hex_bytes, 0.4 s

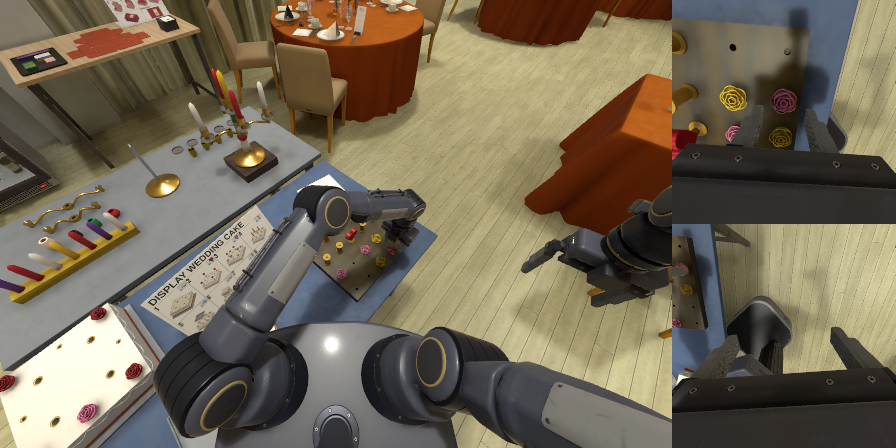R 429 448 167, 0 100 0, 84 0 -55, 110. L 207 764 430, 0 100 0, 72 0 -70, 49. Base. Head -1 56. Camera 829, 0 83 56, 100 0 0

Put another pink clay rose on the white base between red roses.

8008008008008008000008097F29788008008008E0800800800800800
